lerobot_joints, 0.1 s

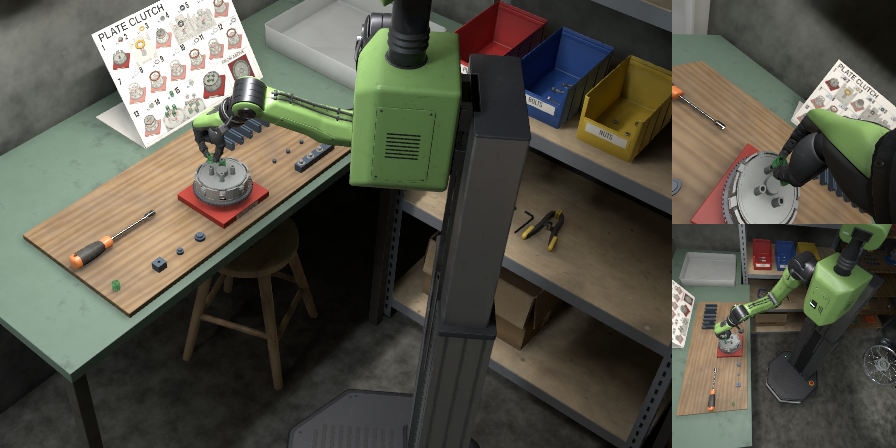R joints -2 23 121 -89 40, 447 -299 996, 0 0 -100, 84 -55 0, 4, tips 15 32 124, 16 59 126, 6 44 64, -11 42 57. Torso joints 858. Base. Camera 104 1288 2317, 3 -73 -69, -100 -7 4
{"j1.pos": -1.8, "j2.pos": 22.8, "j3.pos": 121.1, "j4.pos": -89.1, "j5.pos": 40.2, "grip.pos": 4, "thumb_x.pos": 14.6, "thumb_y.pos": 32.5, "thumb_z.pos": 124.3, "index_x.pos": 15.7, "index_y.pos": 58.7, "index_z.pos": 125.7, "middle_x.pos": 6.4, "middle_y.pos": 44.3, "middle_z.pos": 64.5, "ring_x.pos": -10.6, "ring_y.pos": 42.0, "ring_z.pos": 57.4, "t1.pos": 858.4, "forward.pos": 0.0, "left.pos": 0.0, "turn_left.pos": 0.0}

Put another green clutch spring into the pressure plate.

{"j1.pos": -2.0, "j2.pos": 22.9, "j3.pos": 121.1, "j4.pos": -88.5, "j5.pos": 39.8, "grip.pos": 0, "thumb_x.pos": 15.1, "thumb_y.pos": 40.9, "thumb_z.pos": 122.2, "index_x.pos": 16.8, "index_y.pos": 50.6, "index_z.pos": 123.2, "middle_x.pos": 6.4, "middle_y.pos": 44.2, "middle_z.pos": 64.3, "ring_x.pos": -10.2, "ring_y.pos": 41.7, "ring_z.pos": 57.7, "t1.pos": 858.4, "forward.pos": 0.0, "left.pos": 0.0, "turn_left.pos": 0.0}
